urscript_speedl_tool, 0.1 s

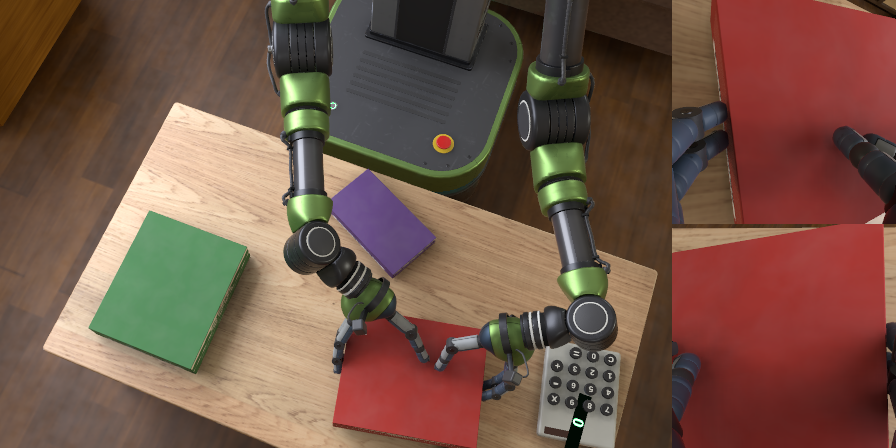R 60 1262 243, 20 70 -68, -97 24 -4, 126, tips 0 -72 146, 12 75 145, -12 75 145. L 199 1261 212, -52 78 -36, -84 -39 37, 75, tips 0 45 145, 12 -47 147, -12 -47 147. Camera 1760, -1 93 36, 100 1 0

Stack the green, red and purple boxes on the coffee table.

speedl(in_tool([0.015, 0.174, -0.141, 0.05, 0.00, -0.09]), a=5) # right
rq_move(26) # right
set_thumb([0.000, 0.000, 0.000]) # right
set_index([0.000, 0.000, 0.000]) # right
set_middle([0.000, 0.000, 0.000]) # right
speedl(in_tool([-0.011, 0.224, 0.027, 0.06, 0.04, -0.04]), a=5) # left
rq_move(133) # left
set_thumb([0.000, 0.000, 0.000]) # left
set_index([0.000, 0.015, -0.009]) # left
set_middle([0.000, 0.013, -0.004]) # left
